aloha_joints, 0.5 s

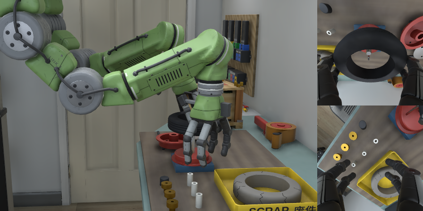R joints 1 -1 33 82 118 151 72, 493 -206 119, 0 1 -100, 72 70 1, 82, tips 19 -54 147, 18 44 147, -18 45 147, -18 -45 147. L joints -30 -12 51 75 32 -120 -22, 502 -1 150, 32 0 -95, 1 100 0, 126, tips 19 82 141, 18 -81 141, -18 -82 142, -18 83 141. Torso joints 824. Base. Camera 275 -1089 442, 11 97 -22, 99 -11 1
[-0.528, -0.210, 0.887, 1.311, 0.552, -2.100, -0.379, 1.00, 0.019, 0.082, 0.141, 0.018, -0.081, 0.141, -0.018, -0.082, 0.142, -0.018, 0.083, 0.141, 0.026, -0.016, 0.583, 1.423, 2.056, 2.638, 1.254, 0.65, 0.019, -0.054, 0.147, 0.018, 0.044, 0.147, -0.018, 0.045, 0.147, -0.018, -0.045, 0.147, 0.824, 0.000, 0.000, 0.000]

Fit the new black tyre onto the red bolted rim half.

[-0.548, -0.220, 0.780, 1.297, 0.454, -1.918, -0.437, 1.00, 0.018, 0.044, 0.150, 0.020, -0.027, 0.150, -0.016, -0.024, 0.150, -0.016, 0.027, 0.149, 0.025, -0.018, 0.584, 1.426, 2.055, 2.638, 1.255, 0.38, 0.019, -0.036, 0.147, 0.018, 0.028, 0.147, -0.018, 0.029, 0.147, -0.018, -0.029, 0.147, 0.824, 0.000, 0.000, 0.000]
